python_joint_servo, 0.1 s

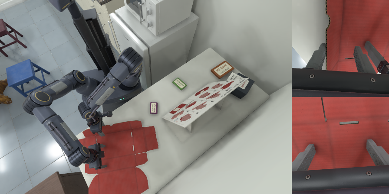R joints -5 47 16 70 -23 68 -64, 571 -76 16, 0 18 -98, -100 1 0, 99. L joints -29 37 20 94 -40 62 -27, 428 -56 61, 23 -1 -97, 97 -5 23, 52. Torso joints 352. Base. Camera 670 210 920, -41 3 -91, 21 97 -6
right.servo_j([-0.090, 0.826, 0.278, 1.216, -0.400, 1.194, -1.112])
right.gripper.move(0.099)
left.servo_j([-0.514, 0.640, 0.345, 1.648, -0.700, 1.081, -0.464])
left.gripper.move(0.052)
torso.move(0.352)
base.move(0.000, 0.000, 0.000)

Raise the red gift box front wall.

right.servo_j([-0.083, 0.835, 0.273, 1.250, -0.408, 1.153, -1.111])
right.gripper.move(0.100)
left.servo_j([-0.515, 0.637, 0.342, 1.647, -0.709, 1.075, -0.462])
torso.move(0.351)
